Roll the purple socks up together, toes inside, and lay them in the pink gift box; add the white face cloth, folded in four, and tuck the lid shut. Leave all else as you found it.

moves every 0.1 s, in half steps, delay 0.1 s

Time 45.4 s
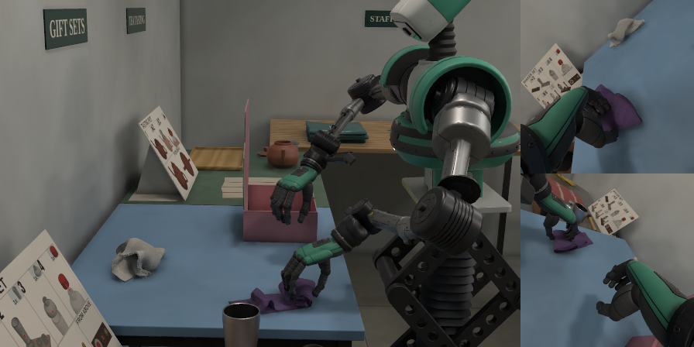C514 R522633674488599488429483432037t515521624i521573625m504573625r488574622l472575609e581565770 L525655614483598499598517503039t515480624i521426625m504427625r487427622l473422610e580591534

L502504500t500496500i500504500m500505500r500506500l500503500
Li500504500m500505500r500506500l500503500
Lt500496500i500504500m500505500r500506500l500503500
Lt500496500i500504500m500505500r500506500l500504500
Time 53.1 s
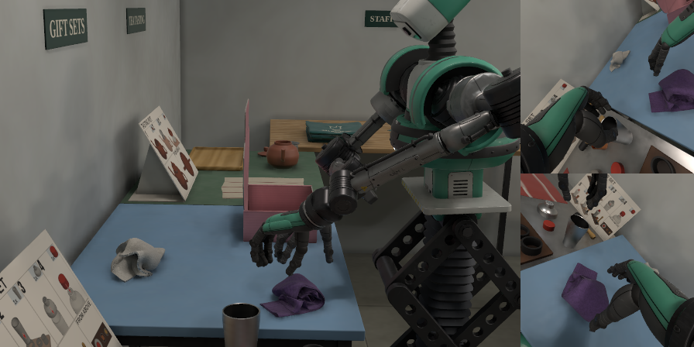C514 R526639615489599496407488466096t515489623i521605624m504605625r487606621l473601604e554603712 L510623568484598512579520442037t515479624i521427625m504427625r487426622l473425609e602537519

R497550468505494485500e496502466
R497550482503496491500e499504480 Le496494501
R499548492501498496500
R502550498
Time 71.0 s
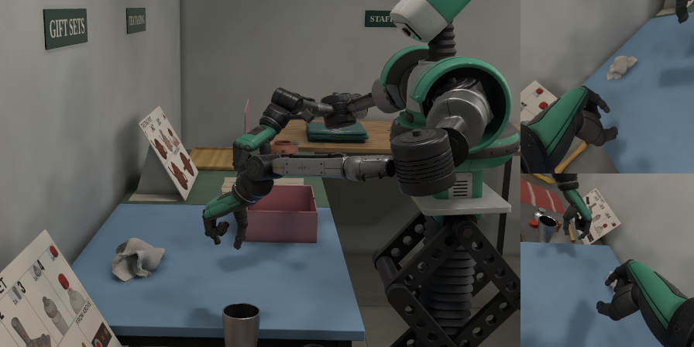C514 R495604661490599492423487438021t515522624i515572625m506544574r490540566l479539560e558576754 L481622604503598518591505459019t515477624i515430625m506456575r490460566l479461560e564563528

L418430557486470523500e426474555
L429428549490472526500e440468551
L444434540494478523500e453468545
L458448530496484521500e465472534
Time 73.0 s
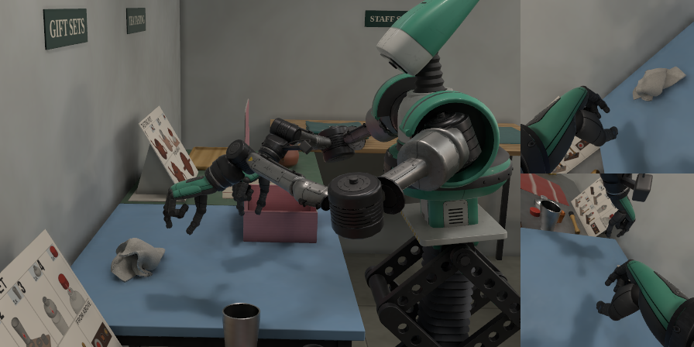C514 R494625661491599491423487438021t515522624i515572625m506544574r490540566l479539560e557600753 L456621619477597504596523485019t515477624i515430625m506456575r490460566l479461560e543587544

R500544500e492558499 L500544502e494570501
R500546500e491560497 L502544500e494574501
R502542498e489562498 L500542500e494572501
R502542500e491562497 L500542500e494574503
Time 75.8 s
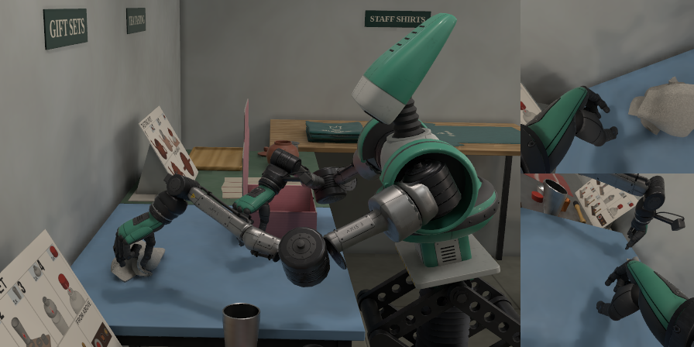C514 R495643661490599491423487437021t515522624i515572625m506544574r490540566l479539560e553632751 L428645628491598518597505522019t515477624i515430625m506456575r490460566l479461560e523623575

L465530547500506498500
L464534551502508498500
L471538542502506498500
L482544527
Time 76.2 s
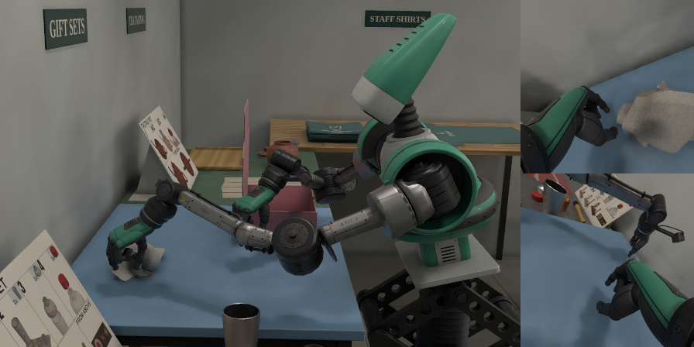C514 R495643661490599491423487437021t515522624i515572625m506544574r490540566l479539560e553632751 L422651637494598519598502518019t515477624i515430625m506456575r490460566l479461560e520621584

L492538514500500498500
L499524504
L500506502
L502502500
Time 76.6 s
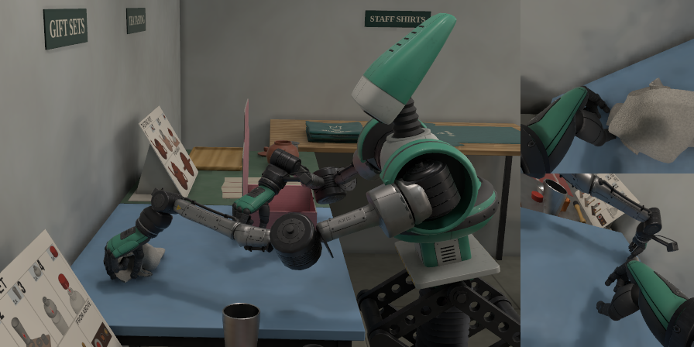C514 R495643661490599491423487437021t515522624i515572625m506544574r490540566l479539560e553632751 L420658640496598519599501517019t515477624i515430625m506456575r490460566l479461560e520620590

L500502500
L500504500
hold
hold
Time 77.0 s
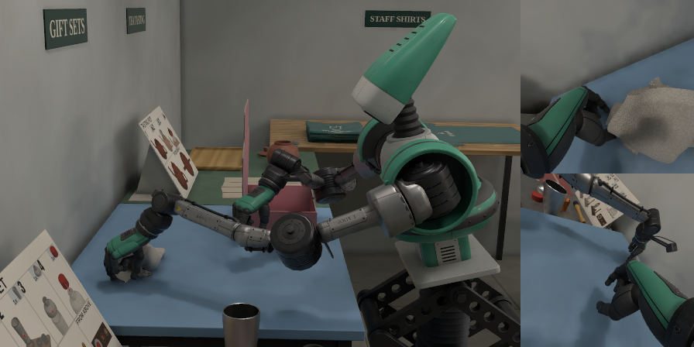C514 R495643661490599491423487437021t515522624i515572625m506544574r490540566l479539560e553632751 L420658640496598519599501517019t515477624i515430625m506456575r490460566l479461560e520620590

hold
L500502500t500495500i500504500
hold
L500504500t500495500
Lt500495500i500504500
L500504500t500495500i500504500
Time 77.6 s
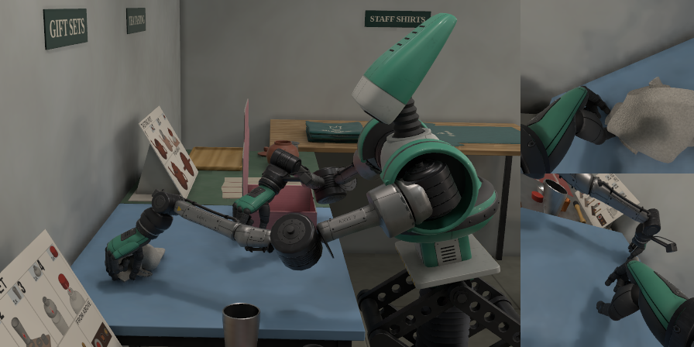C514 R495643661490599491423487437021t515522624i515572625m506544574r490540566l479539560e553632751 L420658640496598519599501517013t515473625i516433625m506456574r490460566l479461560e520620590

Lt500495500i500504500
Lt500494500i500504500
Lt500494499i500504500
Lt499494499i500505500
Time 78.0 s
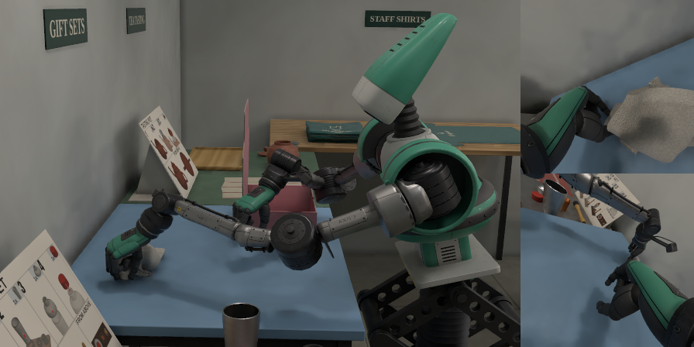C514 R495643661490599491423487437021t515522624i515572625m506544574r490540566l479539560e553632751 L420658640496598519599501517007t516469625i516437625m506456574r490460566l479461560e520620590

Lt499494499i500505500
Li500505500
Lt500496500i501505500
Lt500496500i501506500
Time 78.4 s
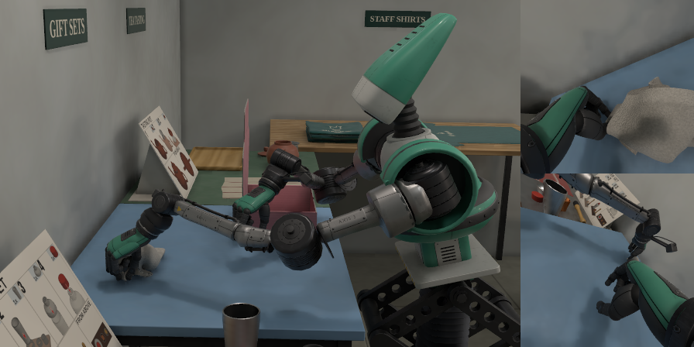C514 R495643661490599491423487437021t515522624i515572625m506544574r490540566l479539560e553632751 L420658640496598519599501517000t515463624i516443626m506456574r490460566l479461560e520620590

Lt500495500i501506499
Lt500494499i501508498
Lt500496499i501505499
Lt500492497i501510497m500500499r500500499l500500499
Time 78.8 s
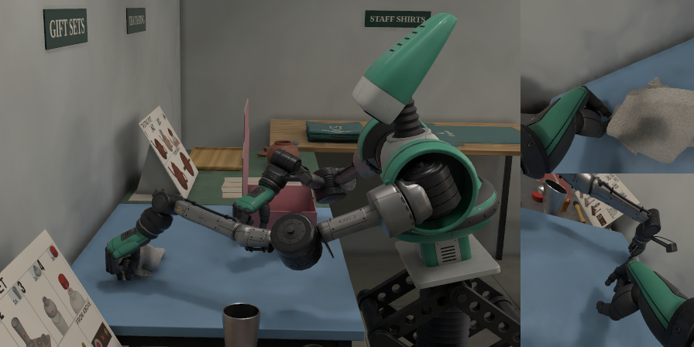C514 R495643661490599491423487437021t515522624i515572625m506544574r490540566l479539560e553632751 L420658640495598519599501517000t515463625i516445626m506456574r490460566l479461560e520620590

Lt501487496i502515495m500500497r500500497l500500497
Lt501484494i503517493l501500497
Lm500500497r500500497
Li503516494m500500497r500500497l501499497
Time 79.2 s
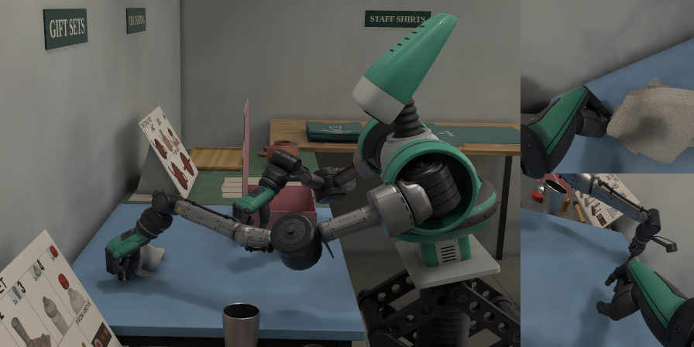C514 R495643661490599491423487437021t515522624i515572625m506544574r490540566l479539560e553632751 L420658640495598519599501517000t515463625i516447626m506456572r490460564l479461557e520620590

Lm500500497
Lm500500497r500500497l500500498
Lm500500497r500499497l500500498
Lm500500497l500500498
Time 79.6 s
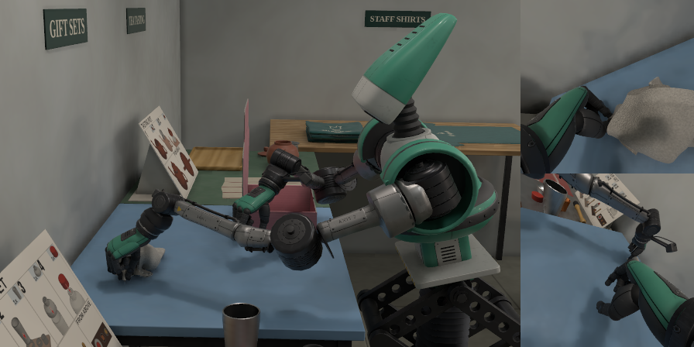C514 R495643661490599491423487437021t515522624i515572625m506544574r490540566l479539560e553632751 L420658640495598519599501517000t516462625i518447626m506456568r490460561l479460555e520620590

Lm500500497r500499498l500499498
Lm500500497r500499498l500499498
L502500500
L510480498499502506500m500499498r500499499l500499499
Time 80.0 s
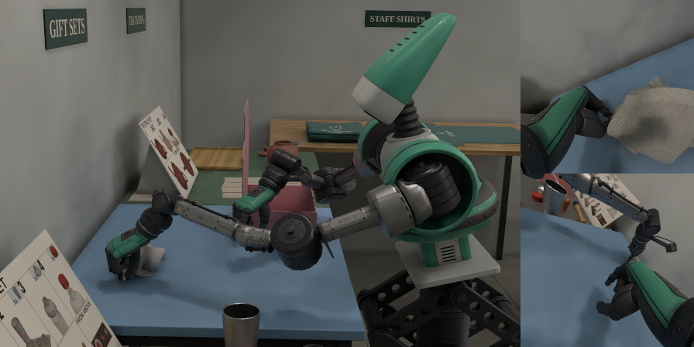C514 R495643661490599491423487437021t515522624i515572625m506544574r490540566l479539560e553632751 L420658640495598519599501517000t516462625i518447626m506456565r490459558l478459552e520620590

L520456497498504513500r500499499
L537444494493512515500t500486496i501514495
L553448489488522514500t500485495i501515494r499499499
L571456486484534513500t500484495i501516494
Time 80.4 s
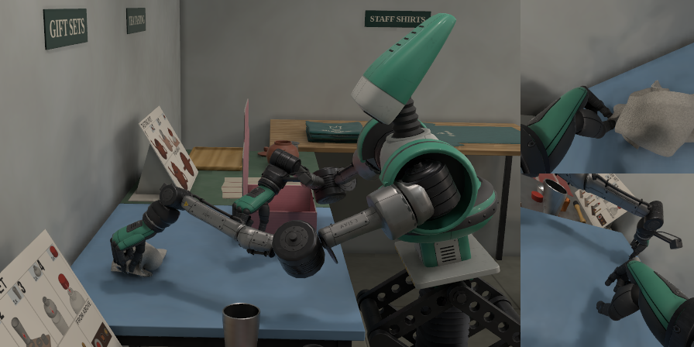C514 R495643661490599491423487437021t515522624i515572625m506544574r490540566l479539560e553632751 L424652639489598517599508514000t516463625i518447626m506455563r490458556l478459551e521623584

L580460482482542513500
L586462481482546513500r500499500
L582464482482546511500e529498420
L555476488487530506500
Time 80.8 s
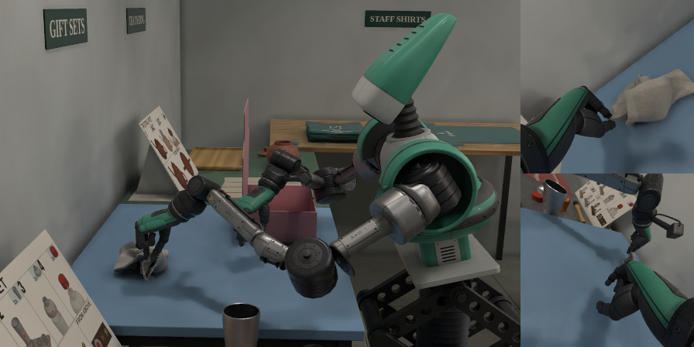C514 R495643661490599491423487437021t515522624i515572625m506544574r490540566l479539560e553632751 L439643635482598509597519487000t516463625i517447626m506455563r490457556l478458551e527627568

L524492496494514503500
hold
Lt500488496i502512496
Lt500491497i501509497m500500501
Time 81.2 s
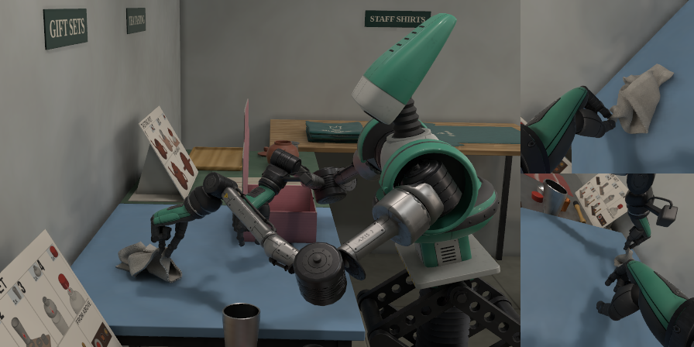C514 R495643661490599491423487437021t515522624i515572625m506544574r490540566l479539560e553632751 L446640634479598506594521473000t516463625i517447626m506455563r490457556l478458551e530626561

Lm500500502r500501501l501500501
L500498500r500501502
L500498498m500500502l501501502
L500498498
Lr500500501
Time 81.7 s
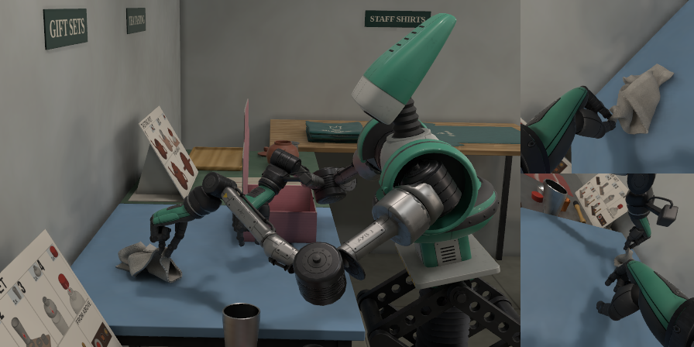C514 R495643661490599491423487437021t515522624i515572625m506544574r490540566l479539560e553632751 L445640634480598506594521473000t515463625i516448626m506455565r490458558l479459552e530626561

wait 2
R500498500 L500498500
R500488500e501494496 L500486500e504498510
R502470500e507480493 L502468502e512492520
R502452500500500502500e512464490 L502448502500500502500e517478528
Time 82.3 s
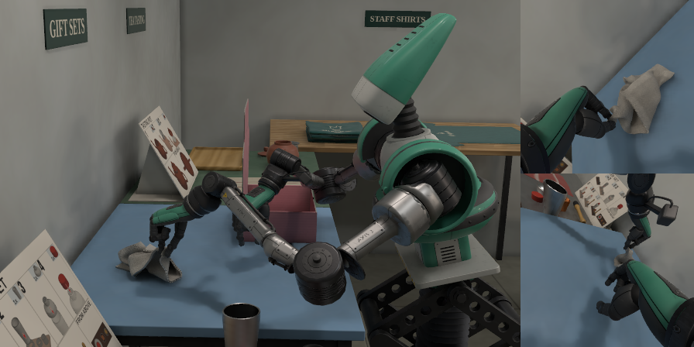C514 R495643661490599491423487437021t515522624i515572625m506544574r490540566l479539560e553631751 L445640634480598506594521472000t515463625i516448626m506455565r490458559l479459553e530626562

R504442499e514456489 L504440501e519466527
R504442499e512452488 L502440500e517462528
R500450500e513452492 L502450500e516460524
R498458500e515454493 L500458500e518462519
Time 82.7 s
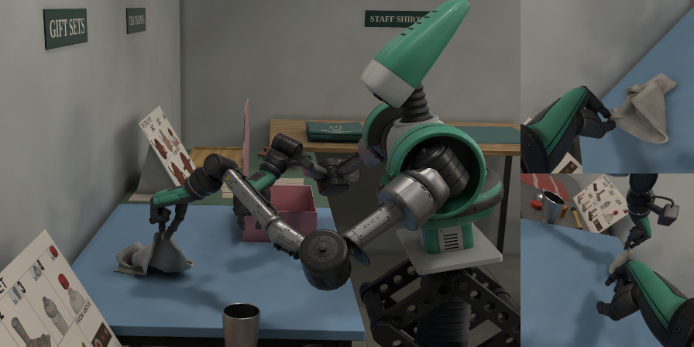C514 R495631661489599491423486437021t515522624i515572625m506544574r490540566l479539560e555623749 L446628634479598506594522473000t515463625i516448626m506455565r490458559l479459553e533620567

R500462500e515456493 L500462500e518462519
R500462500e515460491 L500464500e516464522
R500470500e517464491 L500474500e518468523
R500486500500500498500e515478493 L500490500500500498500e516484522
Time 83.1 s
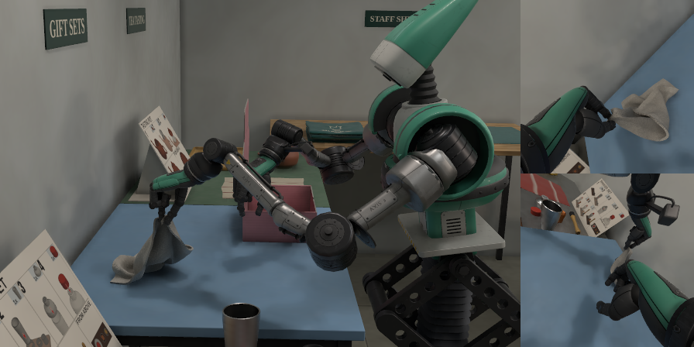C514 R495623661489599492423486437021t515522624i515572625m506544574r490540566l479539560e557614747 L446620634479598506594522473000t515463625i516448626m506455565r490458559l479459553e536613571

R500500500 Le509498515
L500506500
hold
hold
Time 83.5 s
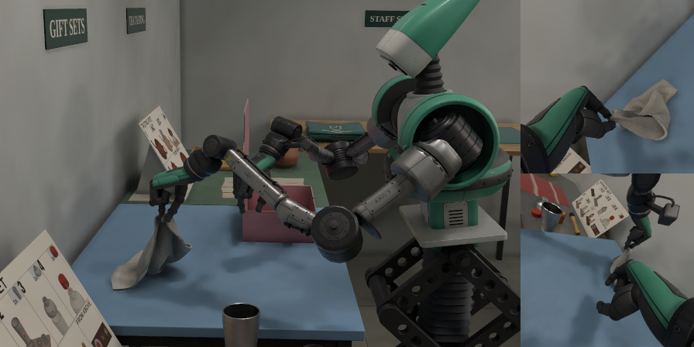C514 R495622661490599491423487437021t515522624i515572625m506544574r490540566l479539560e559612746 L446619634480598506594521473000t515464625i516448626m506455565r490458559l479459553e538611574

R502496500
hold
hold
R512492486506482509500t500504500i500497500 L530472476491520508500
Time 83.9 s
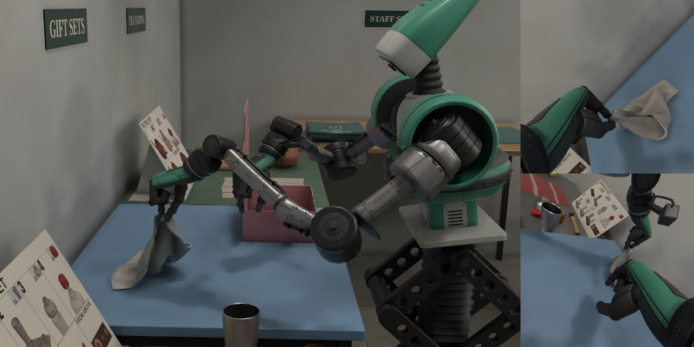C514 R495622661490599491423487437021t515522624i515572625m506544574r490540566l479539560e559612746 L446619634480598506594521473000t515464625i516448626m506455565r490458559l479459553e538611574

R524486472511464516500 L561446451482542513500
R532482462514452522500t501508499i501493499m500500498r500500498l500500498 L580430435474554517500
R532482460514452524500t500501500i500499500m500499500r500500499l501500500 L582432435474556517500t500488497i502510497r500500499
R526486463514452524500t500504499i500496499 L579434440476558516500t500487496i502511496m500500499l500499499
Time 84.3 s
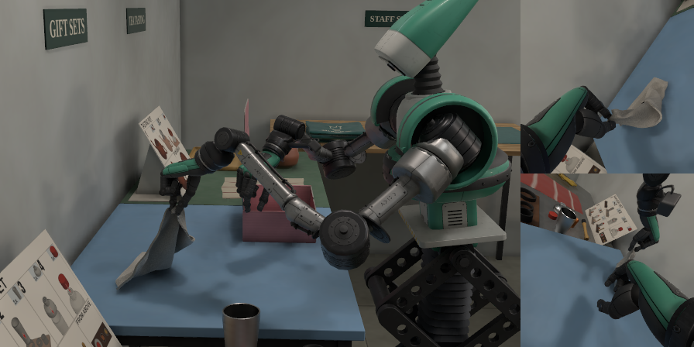C514 R498620656482598495438485423015t515526624i515569625m506544574r490540566l479539559e558610746 L455610626473596501584524451000t516464625i516448626m506455565r490458559l479459553e542610563

R520490464512454524500t499498500i499501500m500500501r500500501l500500501 L573436443478558516500t500486495i502513495m500500498r500499498
R516496463511454527500t500498500 L570438445483558517500t500485495i502515495l500499498
R512498461509456529500 L566442446485560517500t500484495i503517494r500499498
R510502462507456529500 L562444449485562517500m500500499
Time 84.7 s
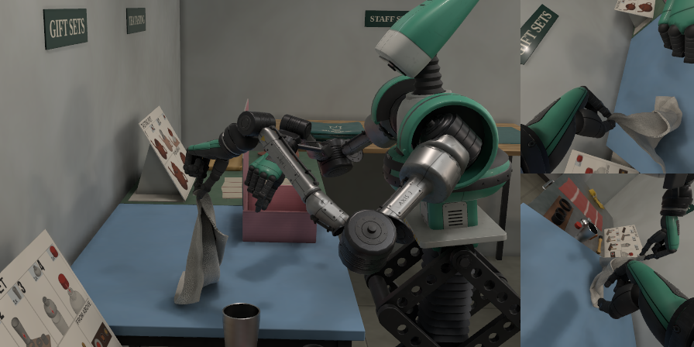C514 R502618649466594496469485406014t515527624i515568625m506543574r490540566l479539560e555609745 L469598615461592499555522420000t516462625i516447626m506455564r490457557l478458552e550605547

R506504462507458529500 L558444449487562518500
R502508463505458532500 L557446452489562518500
R502508463505458532500 L555448452489560516500t500484494
R502508465503458530500 L553450454489560516500
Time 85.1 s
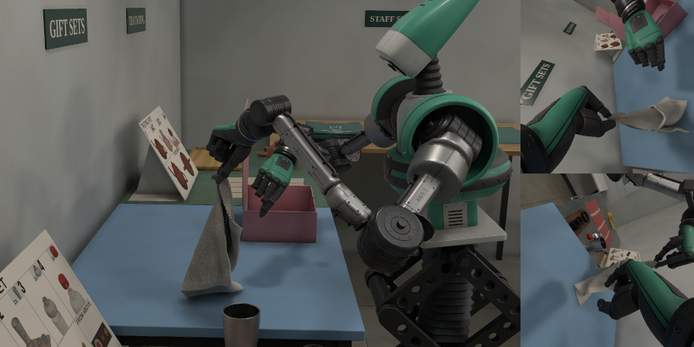C514 R503618641450586488501487401015t515526624i515569625m506543574r490540566l478539560e554609743 L481587605450586509515518403000t516462625i516447626m506455563r490457556l478458551e558600537

R500508465501456530500 L549452457488558514500
R498508468499456529500 L544454462488556512500
R495508470495456527500 L539456465488554512500
R493508471492456526500 L533460468488552510500
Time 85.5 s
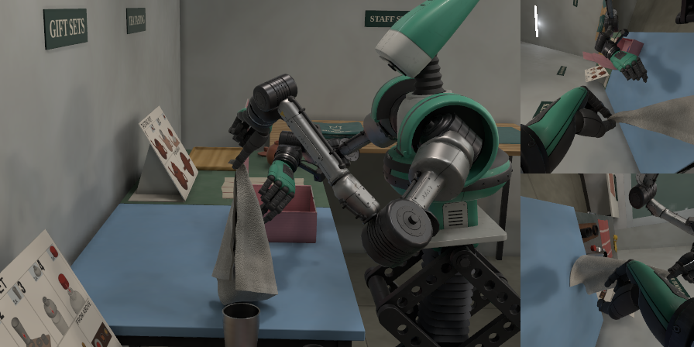C514 R502620633438574472533492406015t515526624i515569625m506543574r490540566l478539560e553608743 L490578597447582522475509404000t517462625i516447626m506455563r490457556l478458551e559596534

R493510473490456526500 L530462473489550508500e474466504
R493508473488456526500 L526464475489548506500e481452495
R491508473486454525500 L526464475489548506500e490444488
R491510473486454525500 L526466475487546506500t500486495i503514495e492442487
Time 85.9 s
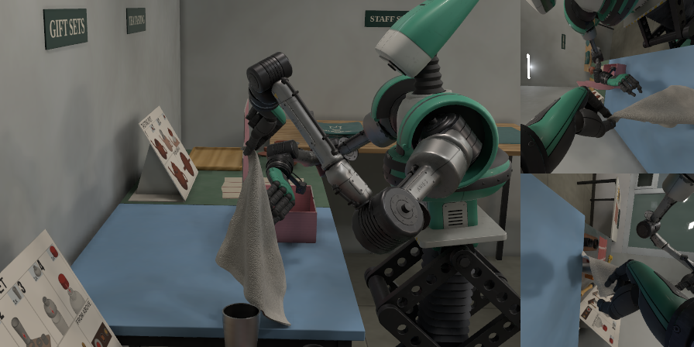C514 R501621627438560450560495420015t515526624i515569625m506543574r490540566l478539560e552608742 L497570592451581533444500417000t517462625i516447626m506455563r490457556l478458551e555589534

R492508475488456522500 L522468476489544506500t499490497i502510497e492446491
R495504483493472515500 L514480485493528505500t499491497i501509497m500500501r500500501l500500501
R497500492 L507490495498512502500m500500502r500501502
L502498500l501501502
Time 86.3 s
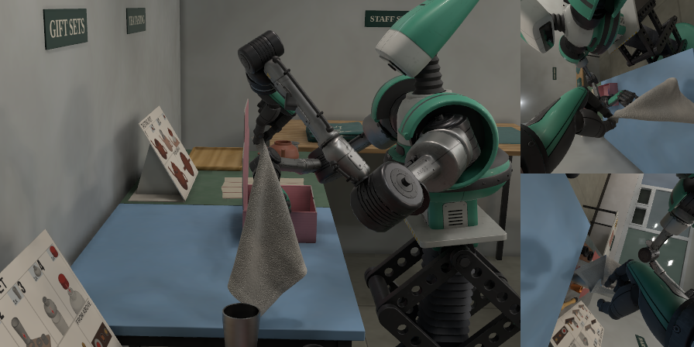C514 R500622621447547429580499440015t515526624i515569625m506543574r490540566l478539560e550611736 L501565588458581540423491437000t517463625i517447626m506455563r490457556l478458551e553579532

hold
Lm500501501
hold
Lr500500501
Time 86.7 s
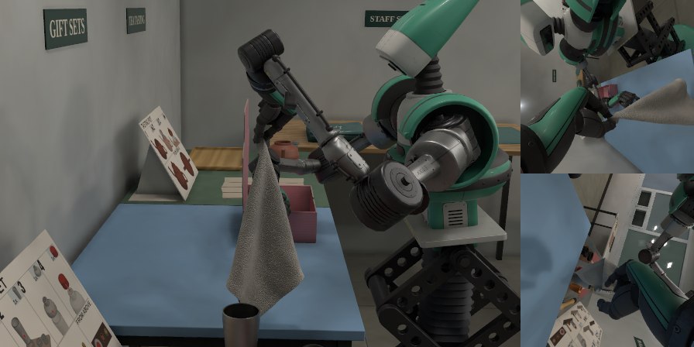C514 R500622621447547429580500440015t515526624i515569625m506543574r490540566l478539560e550612736 L502564588458581541422491438000t516463625i517447626m506455565r490458558l479459553e553579532

hold
hold
hold
hold
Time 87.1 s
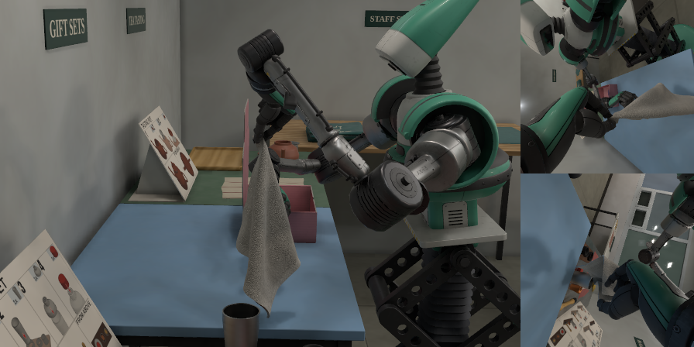C514 R500622621447547429580500440015t515526624i515569625m506543574r490540566l478539560e550612736 L501564588458581540423491437000t516463625i517447626m506456566r490458559l479459553e553579532

hold
hold
hold
hold
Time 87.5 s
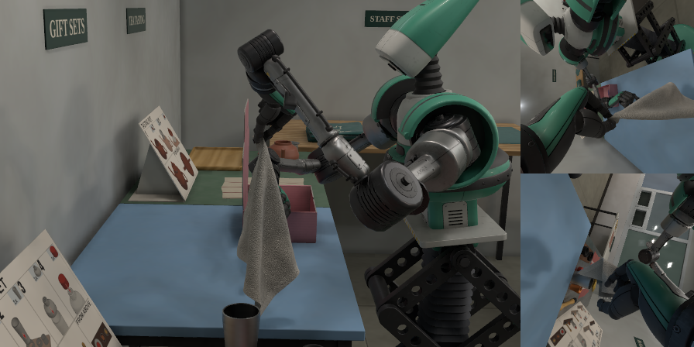C514 R499622621447547429580500440015t515526624i515569625m506543574r490540566l478539560e550612736 L501564588458581540423491437000t516463625i517447626m506456566r490458559l479459553e553579532

hold
hold
hold
hold
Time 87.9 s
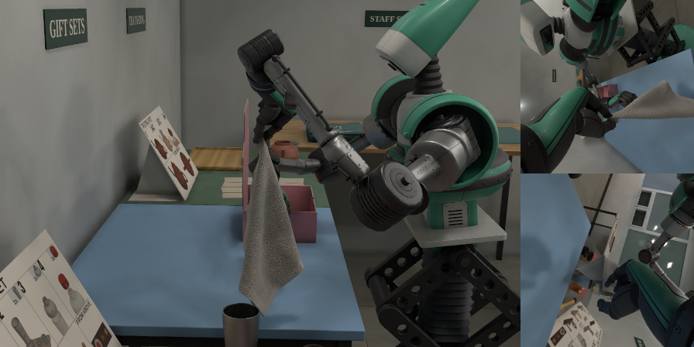C514 R499622621447547429580500440015t515526624i515569625m506543574r490540566l478539560e550612736 L501564588458581540423491437000t516463625i517447626m506456566r490458559l479459553e553579532

hold
hold
hold
hold
